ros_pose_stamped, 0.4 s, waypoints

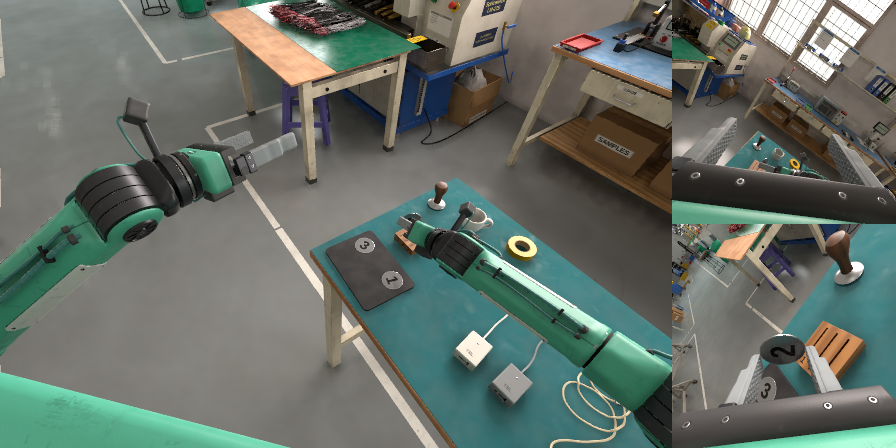R 735 -45 98, 75 42 -51, 16 -86 -48, 52. L 537 216 447, 85 -53 -7, -46 -80 39, 110. Camera 132 18 752, 65 14 -75, 21 -98 0
right_pose: {position: {x: 0.7347, y: -0.0449, z: 0.0983}, orientation: {x: -0.868, y: 0.033, z: -0.422, w: 0.260}}
right_gripper: {position: 0.0518}
left_pose: {position: {x: 0.5371, y: 0.2165, z: 0.4467}, orientation: {x: 0.730, y: -0.057, z: 0.605, w: 0.314}}
left_gripper: {position: 0.1100}

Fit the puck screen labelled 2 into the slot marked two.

right_pose: {position: {x: 0.7569, y: -0.0695, z: 0.0865}, orientation: {x: -0.824, y: -0.190, z: -0.481, w: 0.231}}
right_gripper: {position: 0.0460}
left_pose: {position: {x: 0.5371, y: 0.2164, z: 0.4466}, orientation: {x: 0.729, y: -0.058, z: 0.605, w: 0.314}}
